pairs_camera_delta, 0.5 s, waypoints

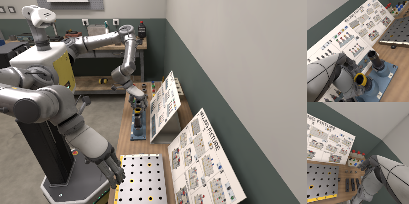R -145 192 511, -1 84 55, 86 28 -42, 104, tips 9 -10 133, 25 112 135, 7 113 135, -11 113 131. L -93 43 1054, 0 84 55, -94 -18 28, 35, tips 14 -24 134, 25 -76 136, 7 -76 135, -11 -71 131. Base. Camera 735, 0 -84 -55

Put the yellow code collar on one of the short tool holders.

R: position x=+0 y=+0 z=+0 | L: position x=+0 y=+22 z=+14 rotation rx=+0.0 ry=+0.1 rz=+0.0 grip=-15 thumb thumb_x=-1 thumb_y=-10 thumb_z=-2 index index_x=+0 index_y=+7 index_z=-2 middle middle_x=+0 middle_y=+3 middle_z=-1 | base forward=+0 left=+0 turn_left=+0.0
